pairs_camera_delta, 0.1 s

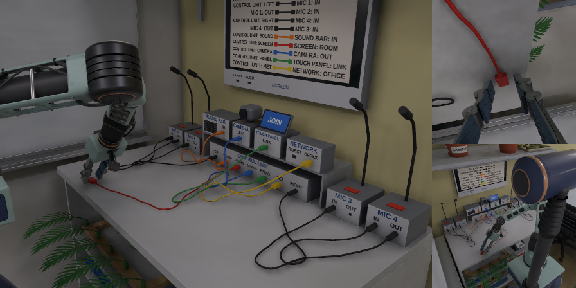R -382 95 1173, -46 60 66, -69 22 -69, 37. Base. Camera 1309, 0 -95 -32

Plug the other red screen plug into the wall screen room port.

position x=+0 y=+7 z=+2 rotation rx=+0.0 ry=+0.2 rz=-0.1 | base forward=+0 left=+0 turn_left=+0.0
